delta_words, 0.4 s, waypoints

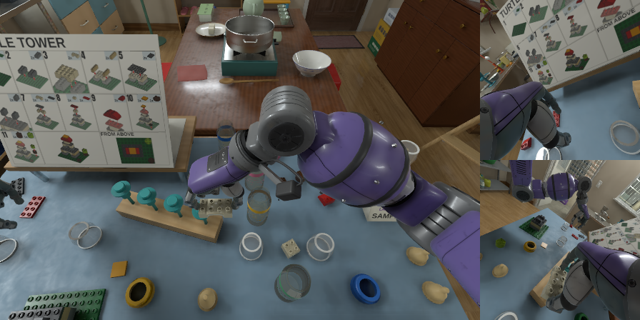R -47 377 186, 0 100 -1, -100 0 -2, 39, tips 16 10 124, 16 83 126, 6 45 63, -10 43 56. L -480 425 193, 0 100 0, 34 0 -94, 26, tips 14 -18 124, 15 -75 125, 7 -44 74, -10 -40 66. Base. Head 0 52. Camera 1313, 0 79 61, 100 0 0

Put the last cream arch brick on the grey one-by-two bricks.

R right 0 close 15t501520497i501480498m500500500r500500500 L right 0 open 1t500500500i500500500m500500500r500500500 B475549499 E499499
